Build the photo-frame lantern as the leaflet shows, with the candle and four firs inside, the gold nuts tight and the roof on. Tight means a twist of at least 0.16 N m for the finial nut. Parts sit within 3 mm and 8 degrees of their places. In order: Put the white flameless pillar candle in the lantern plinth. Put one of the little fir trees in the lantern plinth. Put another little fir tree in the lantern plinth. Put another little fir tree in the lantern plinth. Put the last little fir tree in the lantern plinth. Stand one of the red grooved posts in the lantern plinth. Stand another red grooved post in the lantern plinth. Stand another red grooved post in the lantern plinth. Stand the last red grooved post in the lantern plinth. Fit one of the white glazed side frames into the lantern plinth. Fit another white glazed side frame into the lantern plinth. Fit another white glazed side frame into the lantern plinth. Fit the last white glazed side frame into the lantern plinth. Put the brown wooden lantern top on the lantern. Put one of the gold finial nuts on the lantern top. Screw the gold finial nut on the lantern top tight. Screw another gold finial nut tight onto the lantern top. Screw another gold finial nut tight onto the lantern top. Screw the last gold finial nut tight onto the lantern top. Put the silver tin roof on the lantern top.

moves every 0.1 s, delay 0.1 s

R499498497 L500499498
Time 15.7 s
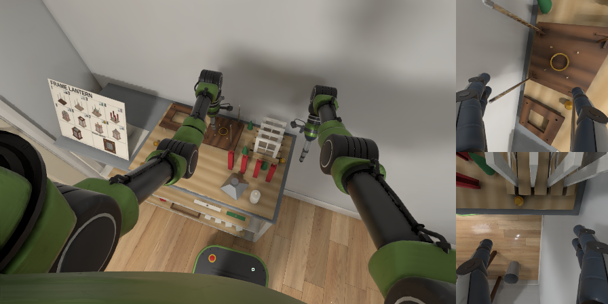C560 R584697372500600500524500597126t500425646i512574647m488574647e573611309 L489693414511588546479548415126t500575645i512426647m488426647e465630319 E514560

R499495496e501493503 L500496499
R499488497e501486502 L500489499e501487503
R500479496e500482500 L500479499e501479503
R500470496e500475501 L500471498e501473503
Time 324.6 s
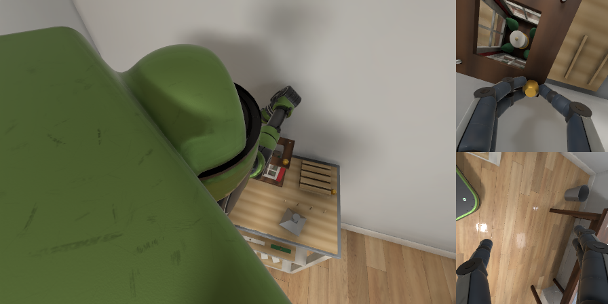C554 R602721187542591502590458503126t500425646i512574647m488574647e509654184 L547696417504600500401504513017t500518645i512483646m488483646e520636339 E568555

L499497502500577500500i500506498m500506499
L500497502501581500500i500507498m500506498
L501497502501582500500
L501498501502582500500
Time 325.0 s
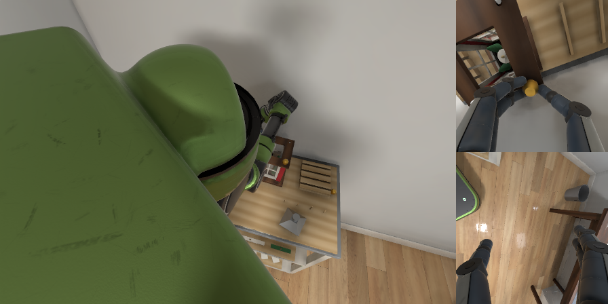C554 R602721188542591502590458503126t500425646i512574647m488574647e509654184 L547696418503600496437505577017t500517645i512483646m488483646e515643331 E568555

L502498500503574499500t500495498i500505498m500505498
L501498500503533499500t500498500i500502500m500501500
L499497501502485499500t500501500i500499500m500499500
L498497500501446500500t500502500i500498500m500498500
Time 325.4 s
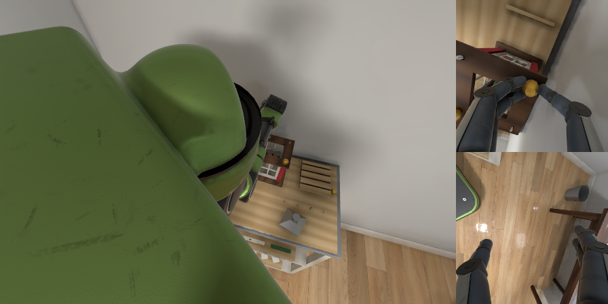C554 R602721188542591502590458503126t500425646i512574647m488574647e509654184 L547696418500600495509505600017t500518645i512482646m488483646e509647325 E568555

L497498500500427500500t500500499i500500499m500501500
L497498498501420500500t500501500i500499500m500500499
L497499498501418501500t500501501m500504500
L498499497501417501500t500501501i500501500m500501500
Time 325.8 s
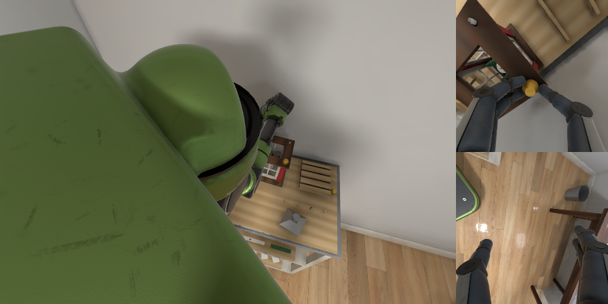C554 R602721188542591502590458503126t500425646i512574647m488574647e509654184 L547696418503600496448505585020t500519645i512481646m488481647e514644329 E568555

L499500496500421502500t500497499i500504499m500504499
L499499496500442502500t500492497i500507498m500506498
L499499497t500491497i500507498m500507498
hold
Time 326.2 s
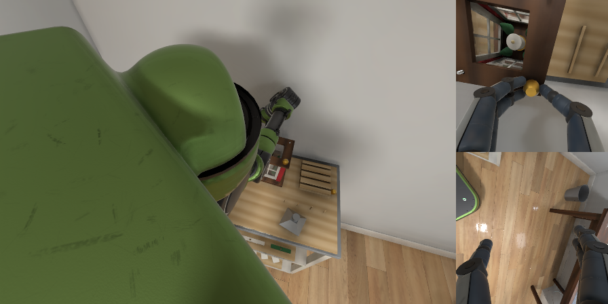C554 R602721188542591502590458503126t500425646i512574647m488574647e509654184 L547696418505600500402505518019t500519645i512483646m488484646e520637338 E568555

Lt500493498
hold
hold
L498498499500524500500
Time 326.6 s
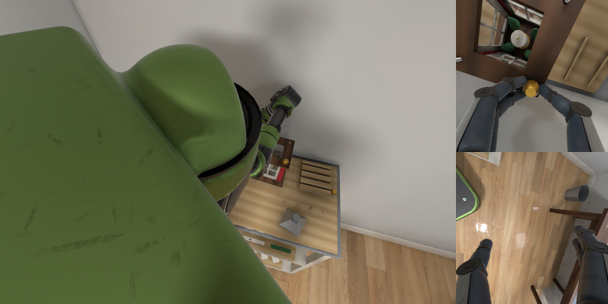C554 R602721188542591502590458503126t500425646i512574647m488574647e509654184 L547696417504600500400504507017t500518645i512483646m488484646e520635340 E568555

L497497500500548500500
L497497501500569500500
L498497502500578500500
L500497502501581500500
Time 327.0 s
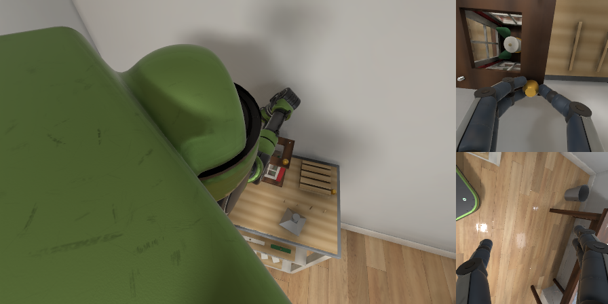C554 R602721187542591502590458503126t500425646i512574647m488574647e509654184 L546696418504600498410505544017t500518645i512483646m488484646e518639335 E568555

L501497502502582500500
L502498501502582499500
L502498500503574499500t500495498i500504498m500505498
L501498500502533499500t500498500i500501500m500502500
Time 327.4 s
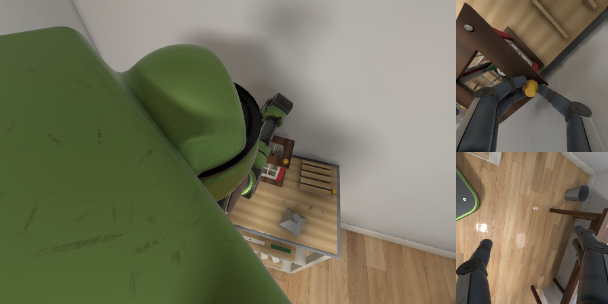C554 R602721188542591502590458503126t500425646i512574647m488574647e509654184 L547696418501600494476506597017t500518645i512483646m488484646e512646327 E568555

L500497501502485500500t500501500i500499500m500499500
L498497500501446500500t500502500i500498500m500498500
L497497500501427500500t500500499i500500499m500500499
L497498498501420500500t500501500i500499500m500500499
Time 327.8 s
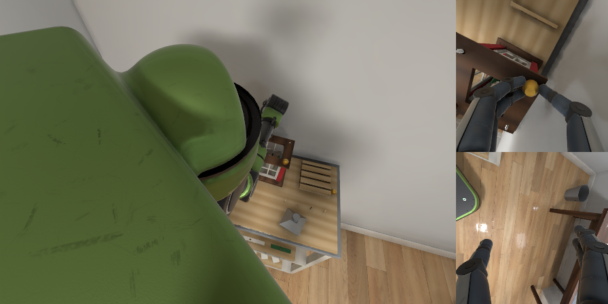C554 R602721188542591502590457503126t500425646i512574647m488574647e509654185 L547696418501600495487505599020t500519645i512481647m488481647e511646326 E568555

L497498498501417501500t500501501i500504500m500505500
L498499497501417501500t500500501i500501500m500501500
L499500496500421502500t500496499i500503499m500504499
L499500497500442502500t500493497i500504498m500505498
